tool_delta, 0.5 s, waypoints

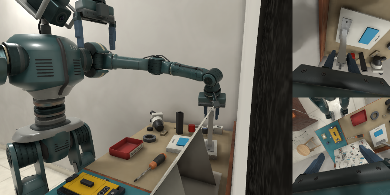R -153 -65 579, 0 100 0, 62 0 79, 110. L 302 243 798, 16 90 40, -93 0 37, 36. Base. Camera 418, 0 18 98, 100 2 0

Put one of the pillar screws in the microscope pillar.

R500500500 L490535456506501513488
